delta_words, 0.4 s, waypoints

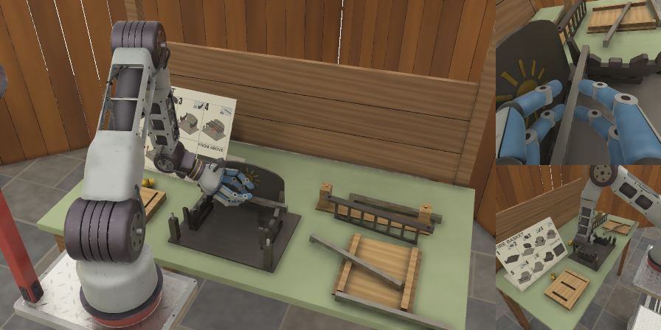R -43 961 1153, 83 56 -7, -18 15 -97, 20, tips 19 -28 146, 18 8 147, -18 1 142, -18 -23 147. Base. Camera 1057, -2 59 81, 100 4 0

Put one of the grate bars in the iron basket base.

R left 1 down 9 tipaway 0 open 1t500501500i500500499m500485491r500518494 B500500500
